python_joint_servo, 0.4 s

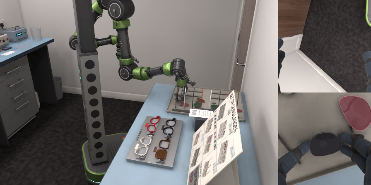R joints 50 0 112 42 -104 107, 374 -462 923, 0 0 -100, -80 -60 0, 48, tips 0 -33 146, 12 31 147, -12 33 147. L joints -3 -46 143 0 -104 -12, 235 192 919, 51 -16 -84, -82 20 -53, 126, tips 0 75 145, 12 -74 147, -12 -74 147. Torso joints 689. Base. Camera -292 -1709 1652, 27 85 -44, 95 -31 -2
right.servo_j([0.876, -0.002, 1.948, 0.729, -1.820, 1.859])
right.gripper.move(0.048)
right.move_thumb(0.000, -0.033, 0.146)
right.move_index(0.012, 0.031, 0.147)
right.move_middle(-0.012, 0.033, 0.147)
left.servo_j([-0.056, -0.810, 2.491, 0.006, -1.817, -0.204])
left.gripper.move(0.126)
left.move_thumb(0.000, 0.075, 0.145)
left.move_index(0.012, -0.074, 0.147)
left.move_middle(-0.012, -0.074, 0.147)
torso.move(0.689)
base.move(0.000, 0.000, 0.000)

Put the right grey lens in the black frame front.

right.gripper.move(0.033)
right.move_thumb(0.000, -0.028, 0.144)
right.move_index(0.012, 0.029, 0.146)
right.move_middle(-0.012, 0.029, 0.146)
